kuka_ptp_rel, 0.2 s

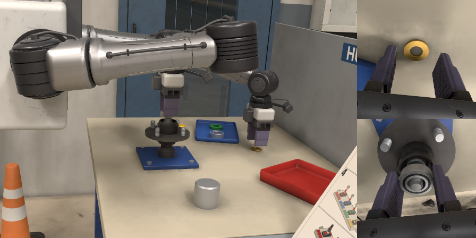R joints 100 14 -96 119 96 -82 104, 356 26 146, 0 0 -100, 0 -100 0, 41. L joints 87 14 -102 61 94 -77 47, 651 85 35, 0 0 -100, 0 -100 0, 50. Torso joints 293. Base. Camera 89 -1163 471, 23 93 -28, 97 -23 6

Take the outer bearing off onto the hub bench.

R: PTP_REL {A1 2.13, A2 0.70, A3 2.55, A4 -0.01, A5 3.35, A6 -1.82, A7 -0.61}
R: GRIP(31.6)
L: PTP_REL {A1 3.16, A2 1.44, A3 1.87, A4 3.43, A5 0.90, A6 -3.52, A7 1.75}
